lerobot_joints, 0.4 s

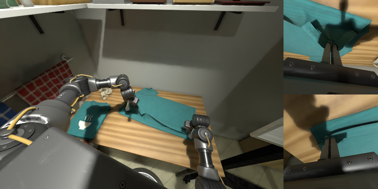R joints 18 -2 -12 89 1 -99 12, 541 -177 66, 14 0 -99, 1 100 0, 4. L joints 65 42 -80 100 -75 -33 141, 551 285 150, 31 0 -95, 0 100 0, 4. Torso joints 878. Base. Head 23 46. Camera 124 32 776, 64 27 -72, 39 -92 0
{"right_j1.pos": 17.5, "right_j2.pos": -1.9, "right_j3.pos": -11.9, "right_j4.pos": 89.3, "right_j5.pos": 0.6, "right_j6.pos": -98.8, "right_j7.pos": 11.8, "right_grip.pos": 3, "left_j1.pos": 65.4, "left_j2.pos": 41.8, "left_j3.pos": -79.8, "left_j4.pos": 99.9, "left_j5.pos": -74.5, "left_j6.pos": -33.4, "left_j7.pos": 140.5, "left_grip.pos": 4, "t1.pos": 878.5, "forward.pos": 0.0, "left.pos": 0.0, "turn_left.pos": 0.0, "pan.pos": 22.9, "tilt.pos": 45.9}

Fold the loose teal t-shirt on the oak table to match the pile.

{"right_j1.pos": 17.5, "right_j2.pos": -1.9, "right_j3.pos": -11.9, "right_j4.pos": 89.2, "right_j5.pos": 0.6, "right_j6.pos": -98.8, "right_j7.pos": 11.8, "right_grip.pos": 0, "left_j1.pos": 65.4, "left_j2.pos": 41.8, "left_j3.pos": -79.8, "left_j4.pos": 99.8, "left_j5.pos": -74.5, "left_j6.pos": -33.4, "left_j7.pos": 140.5, "left_grip.pos": 5, "t1.pos": 878.4, "forward.pos": 0.0, "left.pos": 0.0, "turn_left.pos": 0.0, "pan.pos": 22.8, "tilt.pos": 45.8}
